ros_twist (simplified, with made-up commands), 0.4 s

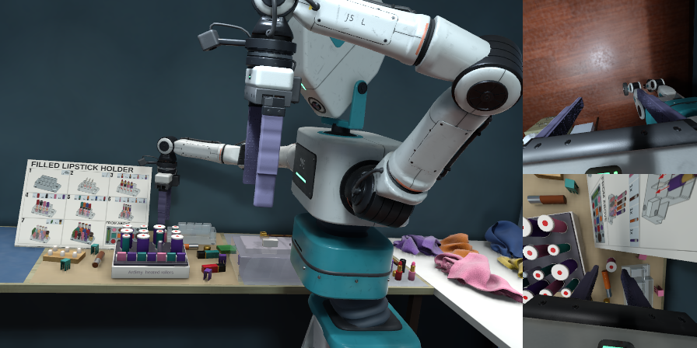R 468 -634 885, 0 1 -100, -19 -98 -1, 54. L 306 397 1242, 0 0 -100, 0 -100 0, 128. Base. Camera 410 1096 1390, -15 -97 -18, -99 14 9

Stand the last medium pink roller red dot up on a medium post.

right_twist: {linear: {x: -0.003, y: -0.006, z: -0.024}, angular: {x: 0.00, y: 0.00, z: -0.02}}
right_gripper: {position: 0.054}
left_twist: {linear: {x: 0.000, y: 0.000, z: 0.000}, angular: {x: 0.00, y: 0.00, z: 0.00}}
left_gripper: {position: 0.128}
cmd_vel: {linear: {x: 0.000, y: 0.000}, angular: {z: 0.000}}
